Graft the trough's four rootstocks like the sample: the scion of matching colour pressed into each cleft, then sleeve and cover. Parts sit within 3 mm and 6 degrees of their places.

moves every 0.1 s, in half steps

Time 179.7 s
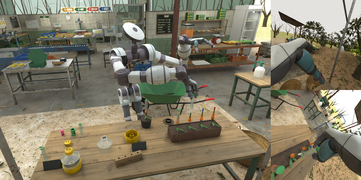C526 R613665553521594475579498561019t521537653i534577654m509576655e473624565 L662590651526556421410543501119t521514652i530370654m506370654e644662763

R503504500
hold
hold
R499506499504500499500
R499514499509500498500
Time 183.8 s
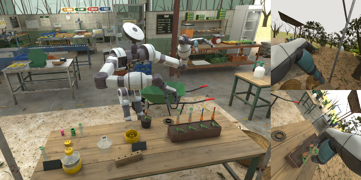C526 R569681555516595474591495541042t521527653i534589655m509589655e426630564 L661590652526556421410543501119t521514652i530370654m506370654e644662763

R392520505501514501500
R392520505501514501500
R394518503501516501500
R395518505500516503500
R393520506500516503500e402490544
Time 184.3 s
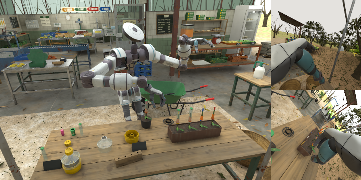C526 R543686556513595473595496529042t521527653i534589655m509589655e398631572 L661590651526556421410543501119t521514652i530370654m506370654e644662763

R393518506500516500500e401486550
R392520505500516500500
R392520505500516503500
R394520503500516503500
R395518505501516501500
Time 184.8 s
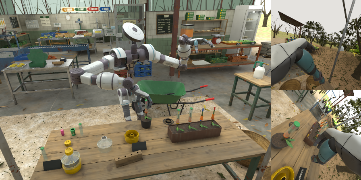C526 R511691558507595470599497514042t521527653i534589655m509589655e372628588 L661590651526556421410543501119t521514652i530370654m506370654e644662763

R395520505501514501500
R393520506500514503500
R394522503500516503500
R394522503500516500500
R395524505500516500500
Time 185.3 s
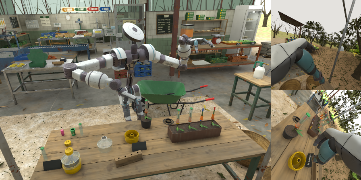C526 R483697559503595469600497500042t521527653i534589655m509589655e351622608 L661590651526556421410543501119t521514652i530370654m506370654e644662763

R395524505501516501500
R395526505500516503500e450474582
R395528505500516503500e455478582
R396528503500516500500
R396526503500514500500
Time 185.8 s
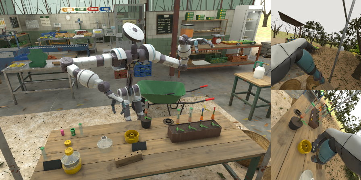C526 R458703560498595469599498487042t521527653i534589655m509589655e337614631 L661590651526556421410543501119t521514652i530370654m506370654e644662763

R395528505500514503500
R395528505500516503500
R395528505500516500500e480472568
R394528503500516500500e482476567
R395528502500516503500e487476557
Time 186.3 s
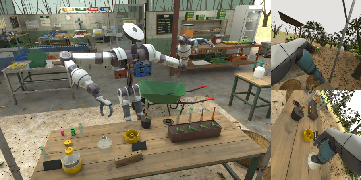C526 R427711561493595469596498472042t521527653i534589655m509589655e331606650 L661589652526556421410543501119t521514652i530370654m506370654e644662763

R395530505500516503500e490474555
R396528503500516500500e493476549
R395528502500516500500e493480546
R395526502500514503500e495490542
R394528503500514503500e491504550
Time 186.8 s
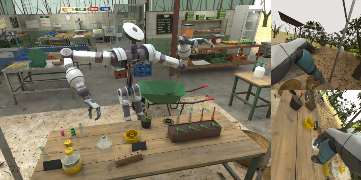C526 R401718562489595470591498459042t521527653i534589655m509589655e329601662 L661590652526556421410543501119t521514652i530370654m506370654e644662763

R394528503499516501500e490518555
R396526503499516501500e491528556
R402524504501514501500
R420522504501512501500
R443514502499510501500
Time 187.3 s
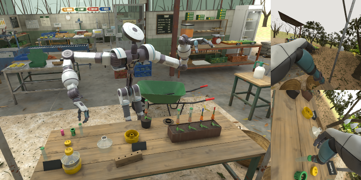C526 R373725564484595472585499447042t521527653i534589655m509589655e326609677 L661590652526556421410543501119t521514652i530370654m506370654e644662763

R469508501
R486502499
R497500500
hold
hold
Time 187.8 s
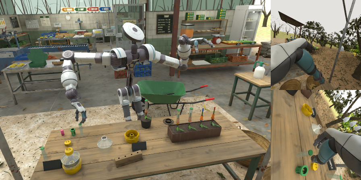C526 R368726564482594472584499445042t521527653i534589655m509589655e326610679 L661590651526556421410543501119t521514652i530370654m506370654e644662763

R500508500
R500524500
R500540500
R499550501t500502500i500499500m500499500
R499548499t500506500i500496500m500495500
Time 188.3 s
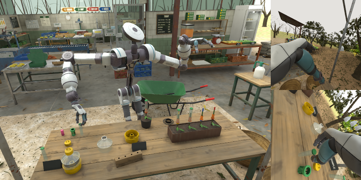C526 R368734564482594472584499445042t521527653i534589655m509589655e326614676 L661590651526556421410543501119t521514652i530370654m506370654e644662763

R500538500t500507500i500494500m500494500
R500522500i500494500m500494500
Rt500505500i500494500m500494500
R501502501t500504500i500494500m500494500
Rt500504500i500494500m500494500
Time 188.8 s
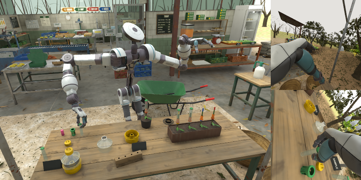C526 R368739564482594472584499445026t521535653i534582655m509581655e326617674 L661590651526556421410543501119t521514652i530370654m506370654e644662763

Rt500505500i500494500m500494500
Rt500500499i500497500m500494500
Rt500504499i499498499m500498499
Rt501509498i499497499m500498498
Rt501513497i499497499m500498498
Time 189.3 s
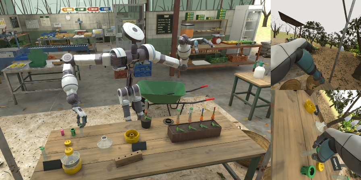C526 R368739564482594472584499445021t521536653i534577655m509576655e326617674 L661590651526556421410543501119t521514652i530370654m506370654e644662763

R500490500t501509498
R503472500
R521458500500498500500
R545450500500494500500
R574450499500488500500
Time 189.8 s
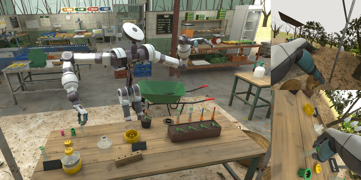C526 R373732564483594472585499447020t522537653i534578655m509577655e326611674 L661590652526556421410543501119t521514652i530370654m506370654e644662763

R594458497500484500500t500508498i499495498
R605464498501482499500t500509498m499496498
R608464498501482499500
R608464498500482500500t501510497m499495498
R606464500500482500500
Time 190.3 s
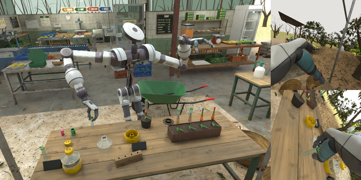C526 R399721563487594470592500460019t521537653i534577654m509576654e329600660 L661590651526556421410543501119t521514652i530370654m506370654e644662763

R606462500500482500500e507512459
R608462498501482499500i499494499e504524462
R606462497501482499500e505528458
R605466498501480499500
R605464498499480499500
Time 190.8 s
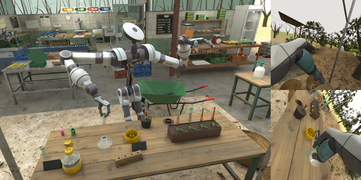C526 R428711563493595469597500476019t521538653i534578655m508576654e331605648 L661590651526556421410543501119t521514652i530370654m506370654e644662763

R606462497499482499500
R606462500500482500500
R606464500501482499500
R605464498500482497500
R604464497499482499500
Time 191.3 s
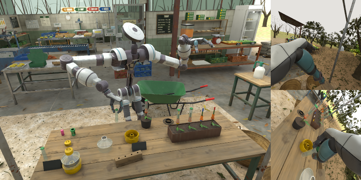C526 R453703562498595468600499491019t521538653i534577655m508576654e338612630 L661590652526556421410543501119t521514652i530370654m506370654e644662763

R605464498500482500500
R606464497500482500500
R606462497500482500500
R606462497500482497500
R605462498500482497500
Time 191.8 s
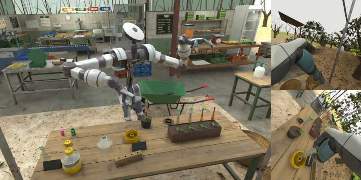C526 R484692561504595468600499509019t521538653i534577655m508576654e351622608 L661590651526556421410543501119t521514652i530370654m506370654e644662763

R605464498500482500500t500510498i499494498m500496499e573524417
R605464498500482500500e582518417
R606462497499482499500e584514423
R605464498500482500500
R606462497499482499500
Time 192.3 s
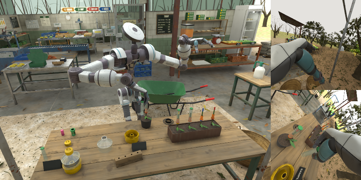C526 R513682561509595470597499526019t521537653i534577655m509577655e373627587 L661589651526556421410543501119t521514652i530370654m506370654e644662763

R606464500499482499500
R605464498500482500500
R606462497500482500500e605498444
R606464497499482499500e605494450
R605464498499482499500e606496457
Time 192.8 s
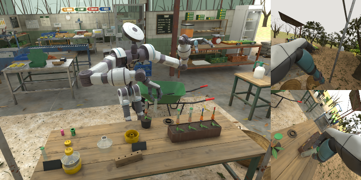C526 R541672560514595471591499541019t521537653i534577655m509577655e400628571 L661590651526556421410543501119t521514652i530370654m506370654e644662763

R605464498501482499500e609498463
R606460497499482499500e611492469
R606464497499482499500e612492473
R605466498500482500500e612492479
R602464498500480500500e614492484
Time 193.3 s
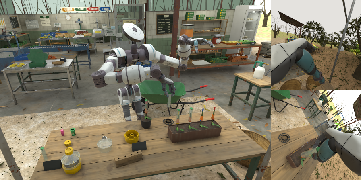C526 R569663560518595475583499556019t521537653i534577655m509577655e430627563 L661590651526556421410543501119t521514652i530370654m506370654e644662763

R605464498499480499500e614490490
R606470497499484499500e615488497
R608474498499486499500e617488503
R609474497499484499500e620488509
R611492498499484499500e624496516
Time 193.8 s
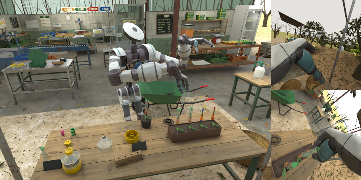C526 R598655559523595479572498569019t521537653i534577655m509577655e461624563 L661590651526556421410543501119t521514652i530370654m506370654e644662763

R612504497499482499500e625500523
R609516497499482499500e624504532
R606532497499482499500e625510539
R602538498499484499500e622510547
R598538496499484499500e623506554
